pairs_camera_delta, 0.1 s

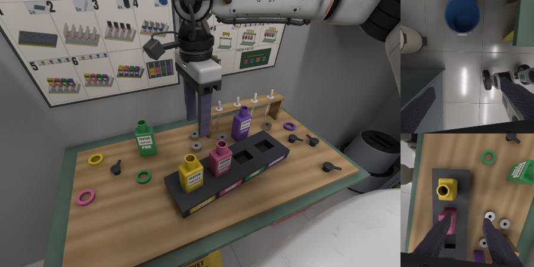R -8 -26 471, 1 75 66, -43 -59 68, 62. L -400 386 181, 0 75 67, 85 -35 40, 128. Base. Head -32 42. Camera 507, 0 -75 -67

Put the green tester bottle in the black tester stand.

R: position x=-49 y=-13 z=+18 rotation rx=+0.5 ry=+2.3 rz=+2.7 | L: position x=+0 y=+0 z=+0 rotation rx=+0.0 ry=+0.0 rz=+0.0 | base forward=+0 left=+0 turn_left=+0.0
